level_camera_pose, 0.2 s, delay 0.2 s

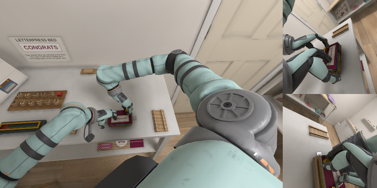R -46 549 326, 0 100 0, 75 0 -66, 13, tips 13 26 105, 18 53 106, 3 52 105. L -124 553 258, 1 100 2, -72 2 -69, 53, tips 13 -7 104, 18 -72 105, 3 -72 105. Base. Head -40 49. Camera 1415, 4 79 62, 100 -5 0
R488637332500600500575500434013t500500500i500500500m500500500 L469638314501600502428502431053t500500500i500500500m500500500 B500500500 E500500

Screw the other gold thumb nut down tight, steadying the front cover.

R489637332500600500509500400000t501509497i499494497m501498499 L469640314500600500428500431055m500495502
